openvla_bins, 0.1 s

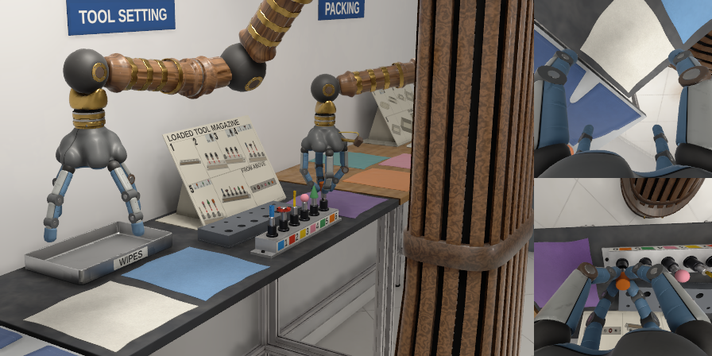R 163 24 2126, 0 97 24, -98 4 -17, 18, tips 0 -19 178, 18 0 178, 0 19 178, -19 0 178. L -331 78 1419, 0 97 24, 55 -20 81, 195, tips 0 110 179, 110 0 179, 0 -110 179, -110 0 179. Base. Camera 648, 0 -97 -24

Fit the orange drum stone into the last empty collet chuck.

128 129 128 128 128 128 5 128 128 128 128 128 128 128 128 128 128 128 128 128 128 128 128 128 128 255 128 128 128 128 128 128 128 128 128 128 128 128 128 128 128
